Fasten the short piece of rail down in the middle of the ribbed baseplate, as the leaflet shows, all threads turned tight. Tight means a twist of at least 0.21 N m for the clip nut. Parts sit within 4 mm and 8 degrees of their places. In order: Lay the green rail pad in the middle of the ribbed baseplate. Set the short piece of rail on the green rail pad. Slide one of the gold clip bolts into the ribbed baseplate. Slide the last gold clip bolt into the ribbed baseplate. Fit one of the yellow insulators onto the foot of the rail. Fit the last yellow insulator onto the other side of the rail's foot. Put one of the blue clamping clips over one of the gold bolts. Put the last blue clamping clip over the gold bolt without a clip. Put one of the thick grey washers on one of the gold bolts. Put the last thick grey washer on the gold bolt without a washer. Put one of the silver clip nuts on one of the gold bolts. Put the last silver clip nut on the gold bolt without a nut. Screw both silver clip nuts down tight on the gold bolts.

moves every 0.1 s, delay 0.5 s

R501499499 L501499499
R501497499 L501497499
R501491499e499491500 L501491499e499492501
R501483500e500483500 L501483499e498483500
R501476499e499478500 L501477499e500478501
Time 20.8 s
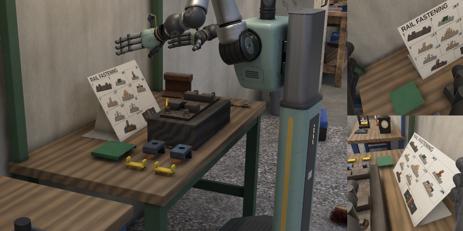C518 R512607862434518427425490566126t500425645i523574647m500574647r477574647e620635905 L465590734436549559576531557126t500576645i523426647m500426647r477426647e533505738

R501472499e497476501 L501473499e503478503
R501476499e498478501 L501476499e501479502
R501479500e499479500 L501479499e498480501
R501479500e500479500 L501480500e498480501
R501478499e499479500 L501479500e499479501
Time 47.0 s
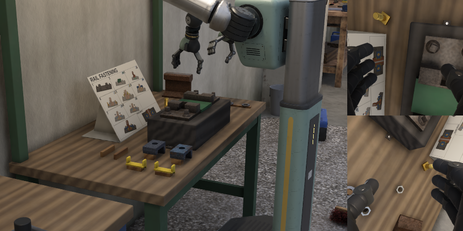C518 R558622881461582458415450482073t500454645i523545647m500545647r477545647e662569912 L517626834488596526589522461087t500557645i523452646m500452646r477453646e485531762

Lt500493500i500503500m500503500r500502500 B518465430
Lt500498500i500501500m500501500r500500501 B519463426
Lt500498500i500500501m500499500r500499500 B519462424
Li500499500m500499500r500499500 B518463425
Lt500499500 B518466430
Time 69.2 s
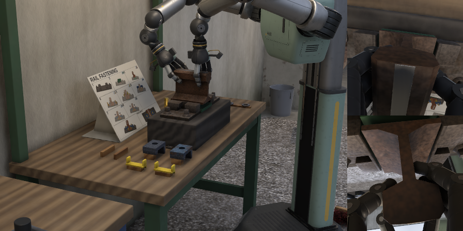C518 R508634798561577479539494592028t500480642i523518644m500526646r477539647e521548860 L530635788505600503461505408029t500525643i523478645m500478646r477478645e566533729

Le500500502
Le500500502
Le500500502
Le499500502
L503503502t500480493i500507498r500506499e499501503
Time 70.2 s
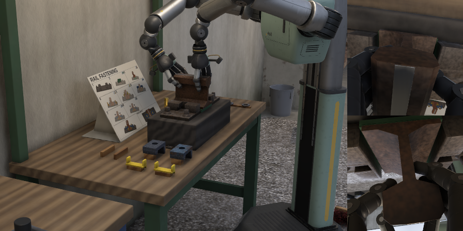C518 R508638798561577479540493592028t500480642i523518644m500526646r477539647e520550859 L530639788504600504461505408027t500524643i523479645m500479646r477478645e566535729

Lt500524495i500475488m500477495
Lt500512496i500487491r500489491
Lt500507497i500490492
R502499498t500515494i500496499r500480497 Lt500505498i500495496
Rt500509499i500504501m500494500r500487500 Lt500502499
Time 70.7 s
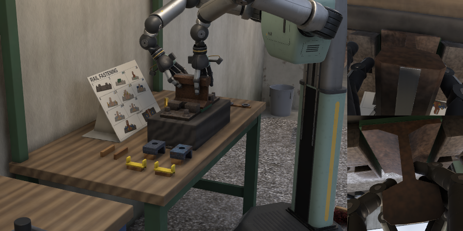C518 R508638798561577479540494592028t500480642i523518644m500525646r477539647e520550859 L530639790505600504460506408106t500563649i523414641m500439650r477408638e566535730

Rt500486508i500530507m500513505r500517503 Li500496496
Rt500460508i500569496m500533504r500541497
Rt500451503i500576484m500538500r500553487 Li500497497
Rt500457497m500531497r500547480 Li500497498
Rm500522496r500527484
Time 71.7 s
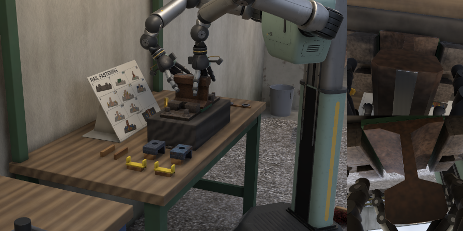C518 R508638797560577478541494591117t500432647i523597633m500567648r477596634e520551860 L530639789505600504460506408126t500575645i523399631m500426647r477397629e566535730

R488482503r500500501 L500478498
R481476503500501504500r500500501 L500469497501500503500
R477475503500501507500 L501465498502500506500
R476479501500501511500 L501466498503500509500
R477484498500501515500t500502500m500498500 L501470498503500513500e516481482
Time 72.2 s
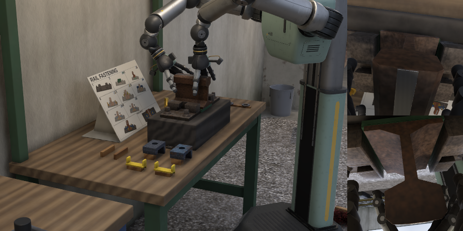C518 R507636797560577478541494591126t500425645i523602629m500574647r477602629e520550859 L530638789505600504460506408126t500575645i523398629m500426647r477397629e566534729

R477489496499502516500t500505500m500495500 L502473498503500514500e516482482
R478492495499502516500t500508500m500492500 L502475499503499513500e515486483
R478495494500502517500t500510499m500490499 L501478499503499510500
R478497492500502517500t500510499m500490499 L501482499502500508500
R478498491499502516500t500509499m500490499 L502489499
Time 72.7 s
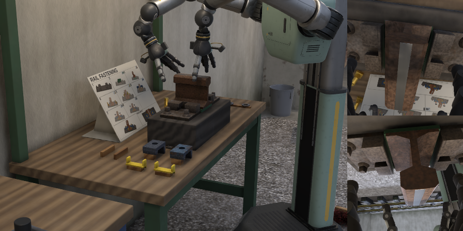C518 R494626798547585477543501590126t500425645i523602629m500573647r477601631e523541858 L529621788491599508460504409126t500575645i523398629m500426647r477397629e573524722

R479500491499502514500t500507500m500490500e501497502 L502496499
R481500492499502512500t500507500m500489500
R485500493499501509500t500506500m500489500
R492500496500501505500t500507500m500488500
Rt500508500m500488500
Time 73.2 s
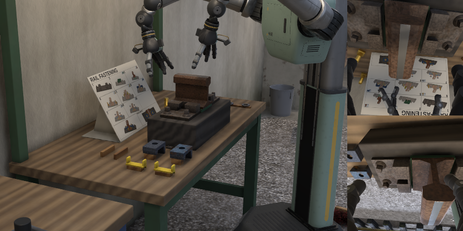C518 R480624795518595475544515589103t500438645i523602629m500559646r477601631e524538863 L530611788474596512460501408126t500575645i523398629m500426647r477397629e579518716

Rt500508500m500488500
Rt500509500m500488500
Rt500509500m500488500
Rt500509500m500495500 L501499500
R502499499t500509500m500495500 L501499499
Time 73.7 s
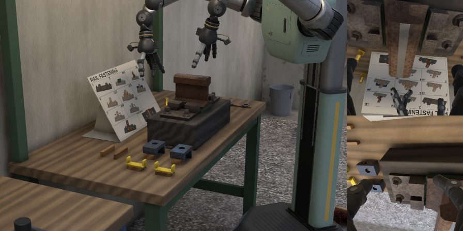C518 R473624792505596474543521587078t500447645i523602629m500542646r477601631e524538863 L529611788474596512460501408126t500575645i523398629m500426647r477397629e579518716

Rt500509500m500497500
R503499499t500510500
R502499499t500511500
Rt500507499i500499501m500489498r500501499
Rt500501500i500501500m500499500r500502498
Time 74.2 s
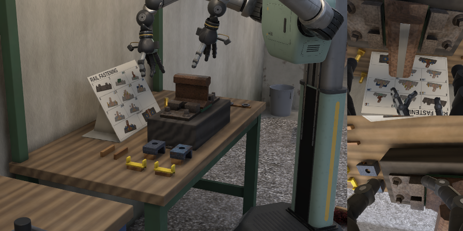C518 R473624792505596474544521587054t500458645i523602629m500530647r477601631e524538863 L529611788474596512460501408126t500575645i523398629m500426647r477397629e579518716

Rt500502499m500501500 B500500497
Rt500503500 B500499487
Rt500503500 B500499472
B500498458
B500498447
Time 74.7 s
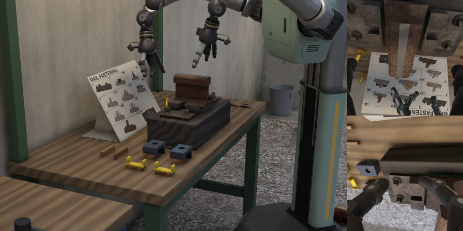C518 R473624792505596474544521587036t500469645i523603629m500523646r477601631e524538863 L529611788474596512460501408126t500575645i523398629m500426647r477397629e579518716

B500497437
B500497431
B500497429
L502499499 B500497429
B500497433
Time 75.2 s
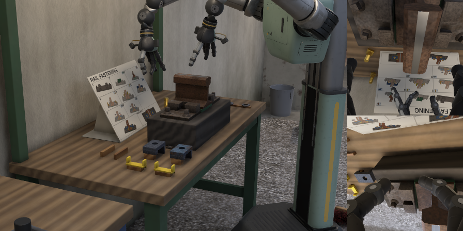C518 R472624813502596474554521582037t500471645i523602630m500526646r477601631e531538877 L528611802476596515449501414126t500575645i523398629m500426647r477397629e568518724

B500497438
B500498448
B500499459
B500499473
B500499488
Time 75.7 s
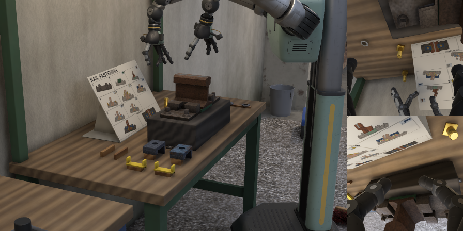C518 R479624860495596474573521564037t500472645i523602630m500526646r477601631e553538906 L530611834481596521428501430126t500575645i523398629m500426647r477397629e548518749

hold
hold
hold
hold
hold
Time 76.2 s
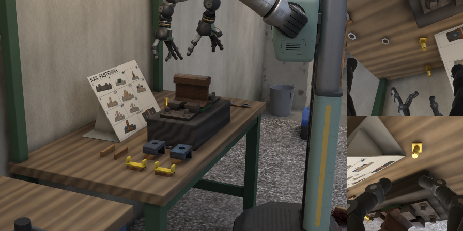C518 R487624882491596475581522554037t500472645i523602630m500526646r477601631e566538918 L534611850484596523420500441126t500575645i523398629m500426647r477397629e541518762

R504504497501497502500 L495497488499502502500
R508510494502493504500 L487494476499505505500
R510515491504490506500 L481491466498508508500
R511517490505488508500 L477489459497510511500
R512517490505487509500 L475488456496511512500e510490464
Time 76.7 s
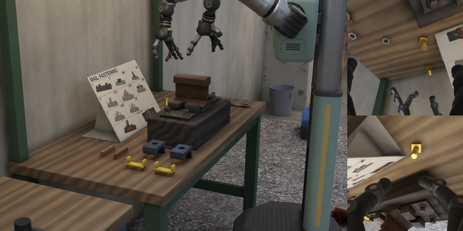C518 R487624882491596475581521554037t500472645i523602630m500526646r477601631e566538918 L534611850484596523420501441126t500575645i523398629m500426647r477397629e541518762

R511516491505487508500 L476489457494512512500
R511516493505486508500 L476489458494512513500
R511517493506486508500 L475489458493512513500
R510516492507486508500 L475489457493511513500
R509515492507486508500 L476490457493511513500e514501466
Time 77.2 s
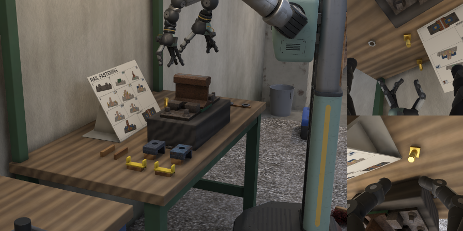C518 R492633878484597480566526570037t500472645i523602630m500526646r477601631e569539922 L523606831472593522413484454126t500575645i523398629m500426647r477397629e544514746

R509516493507486507500 L476489457493511512500
R509515493507487507500e497509500 L477489460493509511500
R509517493507486507500e496514501 L480491466494507508500
R508517494507486507500e496517502 L486493476496505506500
R507518494508487507500e495519501 L493496487
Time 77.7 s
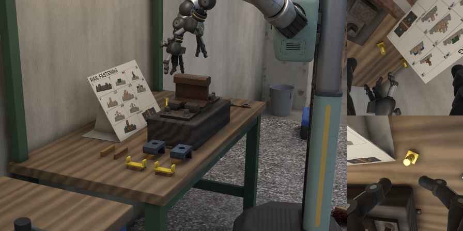C518 R496642874475596486541524588037t500472645i523602630m500526646r477601631e570540924 L508601808455587519412459478126t500575645i523398629m500426647r477397629e551513726

R506519494508487507500 L499498497499500501500
R504521495509487506500
R501521496508488506500
R498519496506491505500e493518495
R496516498504494503500e495521498
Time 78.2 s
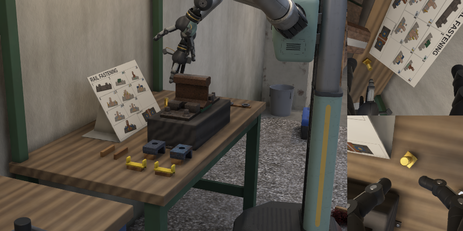C518 R500652870465593492514514598037t500472645i523602630m500526646r477601631e568547925 L499596792445582518416446492126t500575645i523398629m500426647r477397629e557517711

R498509499502497501500e497515499
R500502500501499501500e499504499
Re499502499
hold
hold
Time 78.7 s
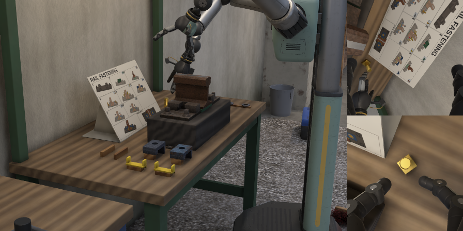C518 R499663868458591497494501600037t500472645i523602630m500526646r477601631e565555922 L498596793445582517416446492126t500575645i523398629m500426647r477397629e557517712

L501500500
hold
R501499501
R501499501
hold
hold
